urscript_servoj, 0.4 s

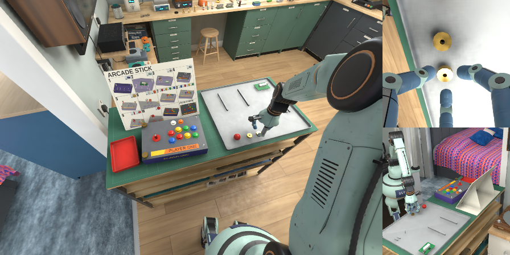R joints 8 34 100 2 39 3, 495 -74 43, 0 0 -100, 98 -22 0, 34, tips 0 -25 147, 22 12 146, -21 12 147. Torso joints 284. Base. Camera 43 219 673, 56 7 -83, 13 -99 0
servoj([0.1450, 0.5892, 1.7381, 0.0331, 0.6864, 0.0515])
rq_move(194)
set_thumb([0.000, -0.025, 0.147])
set_index([0.022, 0.012, 0.146])
set_middle([-0.021, 0.012, 0.147])
set_torso([0.284])
set_base([0.000, 0.000, 0.0000])

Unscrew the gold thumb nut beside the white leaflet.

servoj([-0.0231, 0.4959, 1.7895, -0.0018, 0.7229, 0.3276])
set_index([0.021, 0.012, 0.147])
set_middle([-0.022, 0.012, 0.147])
